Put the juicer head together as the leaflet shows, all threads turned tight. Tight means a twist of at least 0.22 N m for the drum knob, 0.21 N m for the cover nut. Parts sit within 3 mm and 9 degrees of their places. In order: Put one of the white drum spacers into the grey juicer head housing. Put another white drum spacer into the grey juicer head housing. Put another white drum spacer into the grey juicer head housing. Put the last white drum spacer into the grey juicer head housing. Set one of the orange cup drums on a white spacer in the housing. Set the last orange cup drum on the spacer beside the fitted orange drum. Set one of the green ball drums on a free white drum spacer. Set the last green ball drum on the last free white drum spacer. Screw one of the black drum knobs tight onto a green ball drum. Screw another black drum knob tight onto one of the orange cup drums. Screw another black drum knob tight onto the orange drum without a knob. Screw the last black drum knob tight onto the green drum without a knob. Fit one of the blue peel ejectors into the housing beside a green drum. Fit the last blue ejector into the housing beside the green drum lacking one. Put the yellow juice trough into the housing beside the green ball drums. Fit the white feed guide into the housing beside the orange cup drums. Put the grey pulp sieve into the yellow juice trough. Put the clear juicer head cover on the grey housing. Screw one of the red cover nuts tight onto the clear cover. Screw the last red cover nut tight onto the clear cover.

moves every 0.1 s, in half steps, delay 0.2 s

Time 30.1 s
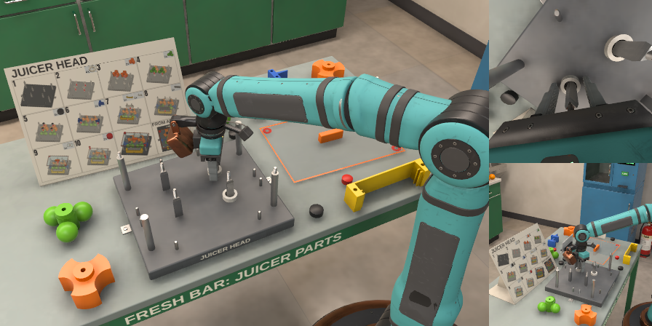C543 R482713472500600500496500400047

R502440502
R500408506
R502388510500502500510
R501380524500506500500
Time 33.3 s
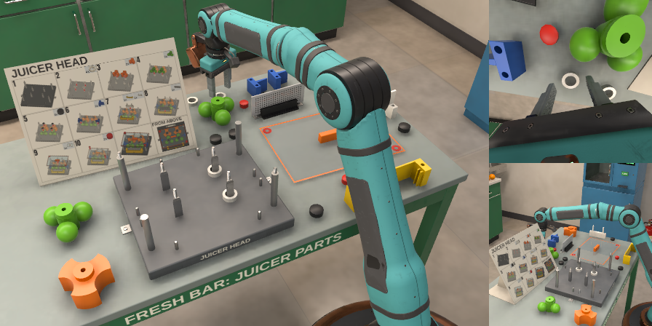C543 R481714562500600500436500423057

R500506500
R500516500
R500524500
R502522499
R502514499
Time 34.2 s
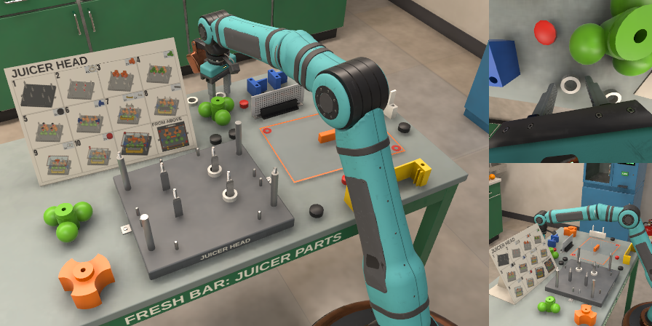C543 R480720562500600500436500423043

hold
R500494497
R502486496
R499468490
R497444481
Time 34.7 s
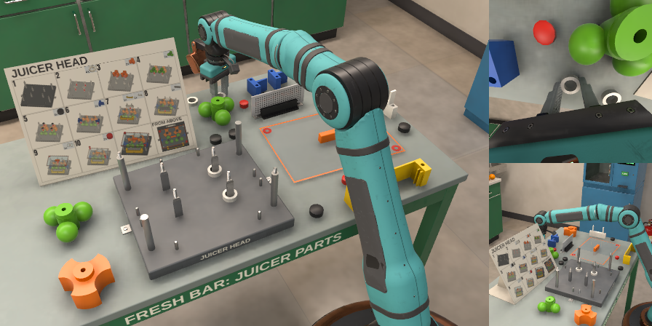C543 R480719562500600500436500423034

R493416470
R491392461
R489376452
R489370449
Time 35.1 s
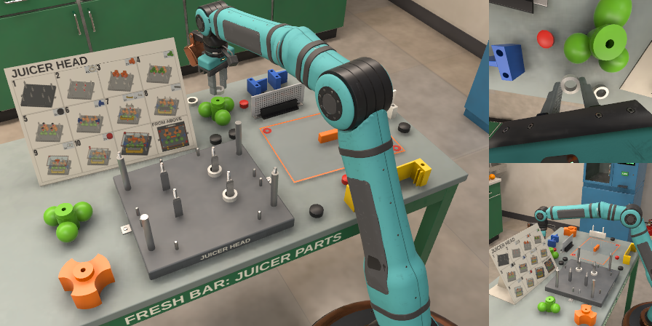C543 R479709559500600500436500423034

R488370448
R488370448
R488374445
R487382441
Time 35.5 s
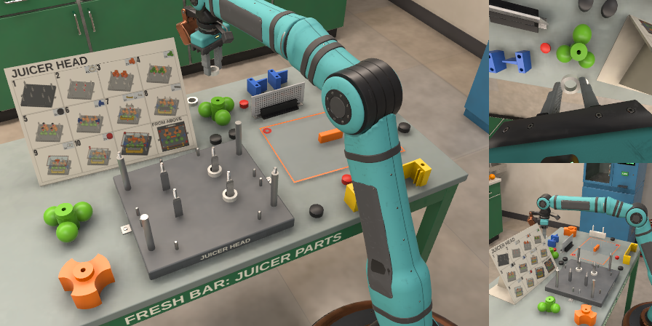C543 R477686550500600500436500423034

R483404426
R478432411
R476466393
R473490380
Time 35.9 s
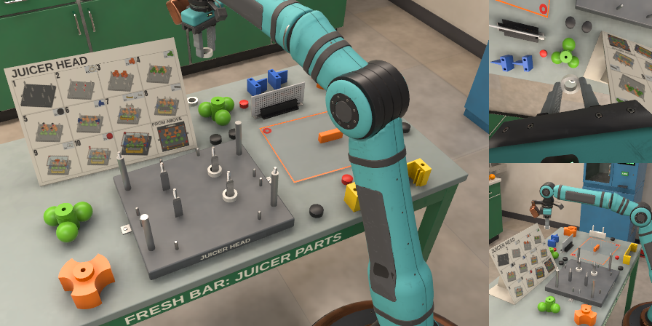C543 R474666538500600500436500423034

R469512372
R468524371
R468536371
R469542372
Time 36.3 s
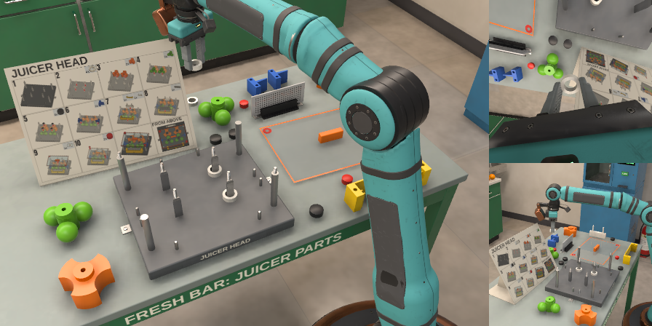C543 R468665516500600501436501423034

R469548372
R470550374
R470552374
R470552377
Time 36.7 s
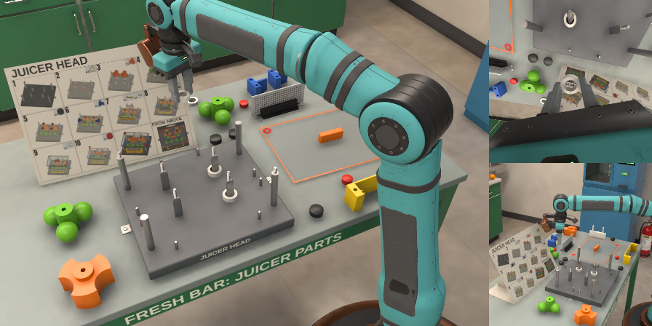C543 R462673493500600501436501423034

R470550379
R474548387
R478540404
R484530425
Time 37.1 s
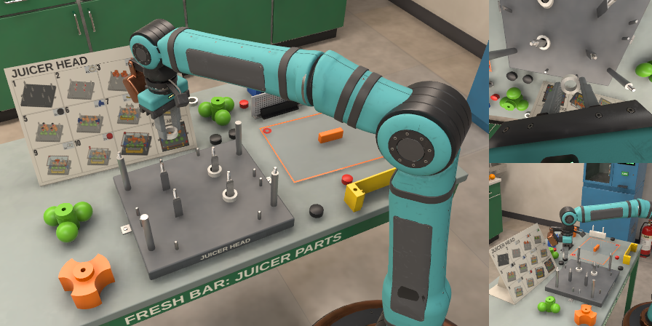C543 R456683471500600501436501423034

R490518454
R497508474
R499502490
R502498496
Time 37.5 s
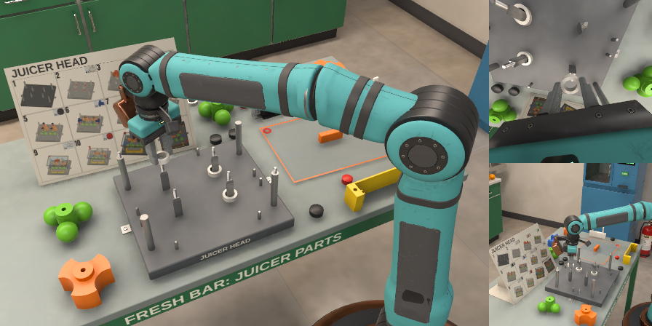C543 R453689458500600500436501423034

hold
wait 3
R500500500
R501502502
R501506502
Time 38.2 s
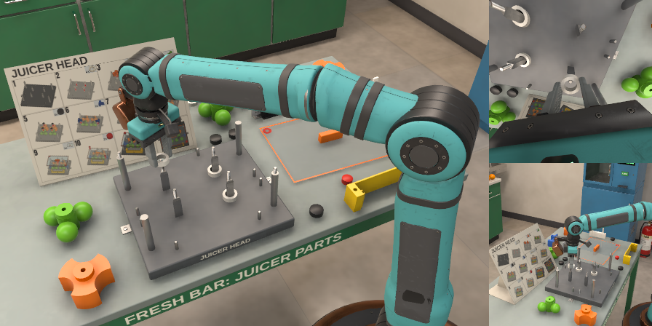C543 R453689457500600500436500423034

R503508500
R502514499
R502522499
R502534499
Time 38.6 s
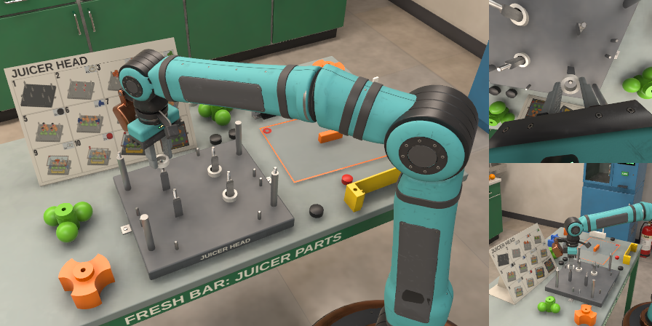C543 R453691458500600500436500423034

R504544499
R504552499
R503554500
R502556499
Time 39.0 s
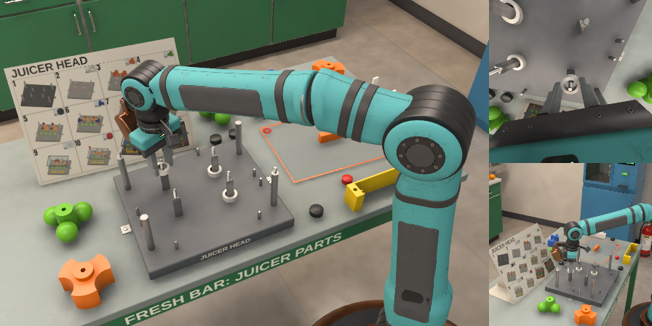C543 R453698458500600500436500423034

R502554499
R503544497
R503530500
R503516500
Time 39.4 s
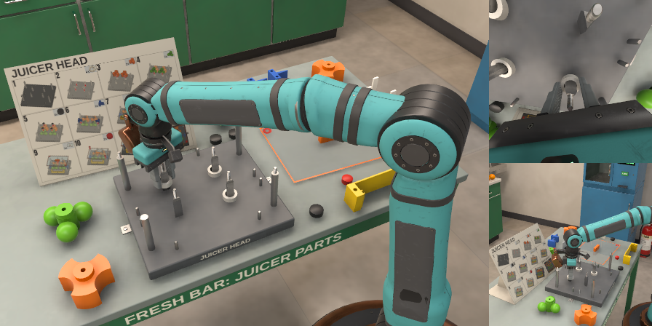C543 R453709457500600500436500423034

R503508500
R502502499
hold
hold
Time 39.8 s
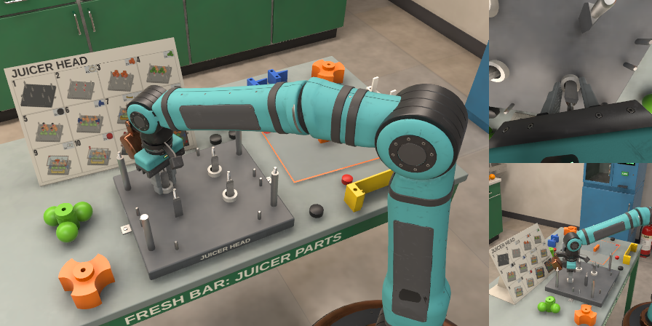C543 R453712458500600500436500423034

R502500499500500500514
hold
hold
hold
hold
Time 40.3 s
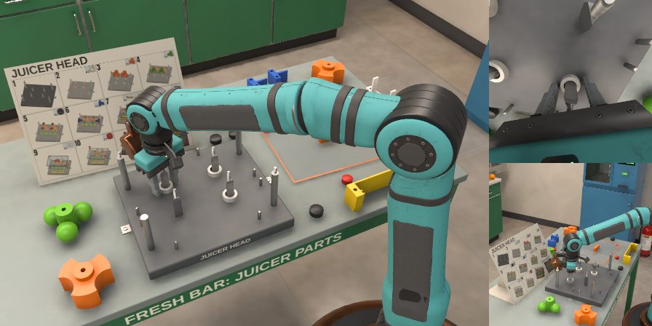C543 R453713457500600500436500423048

R503496500
R503494500
R503490500
R503474500
R503452500
R507422502
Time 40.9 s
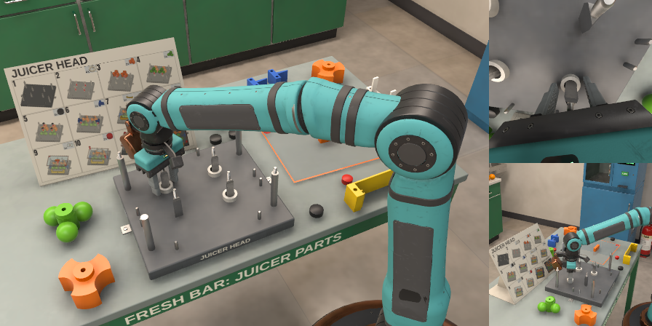C543 R453712458500600500436500423048

R511398507498498501500
R521384519498496501510
R536386535500492500500
R554402557500490500500
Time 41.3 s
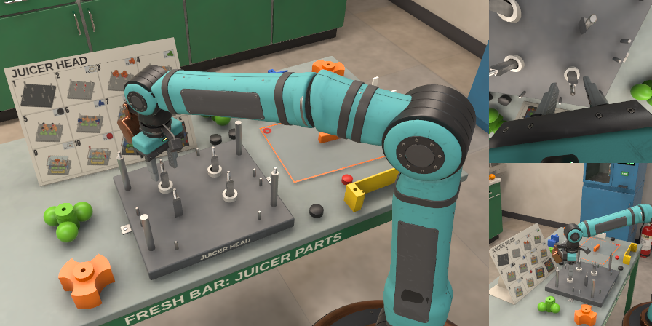C543 R454698458500600500437500423048

R566422577500486500500
R574440597500484500500
R576452611502482499500
R571456621502482499500
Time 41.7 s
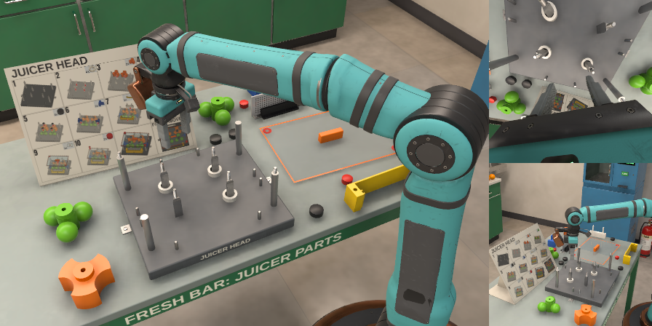C543 R463681470500600499442499418058

R559458628502480499500
R546460634502480499500
R532462638502480499500
R516462640502482499500
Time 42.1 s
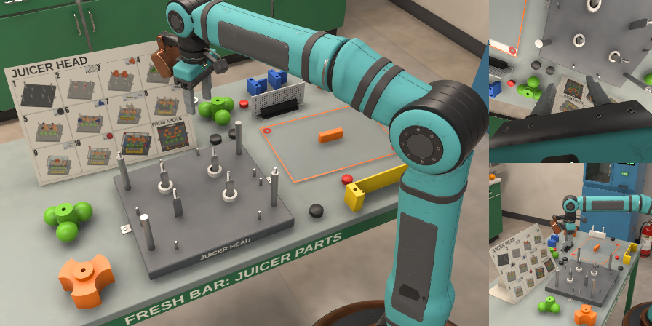C543 R475673492500600499453499412058

R501466641502482499500
R484472641502480499500
R468478639500480500500
R454486635500480500500
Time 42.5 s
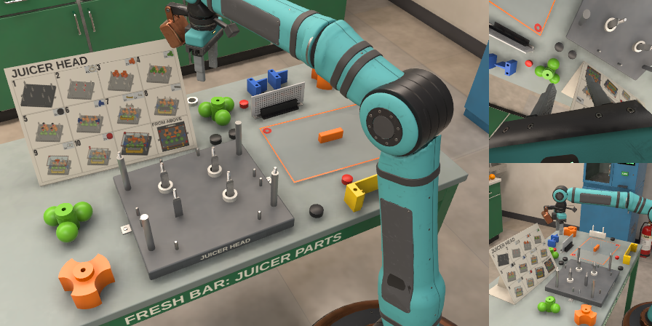C543 R477666517500600500463500407058

R444492629500480500500
R441508616502482499500
R443528596502486499500
R453560571502488500500
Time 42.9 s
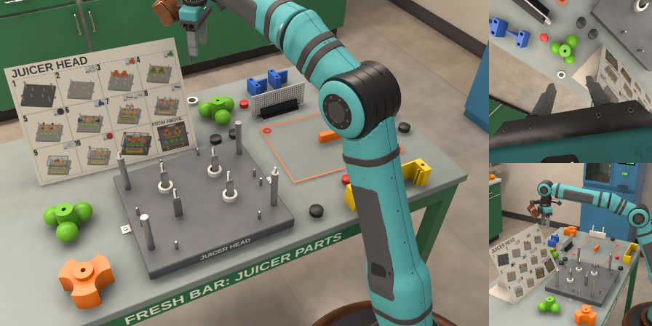C543 R469664542500600499476499403058

R467590544
R482616524
R492632512500498500500
R497638505
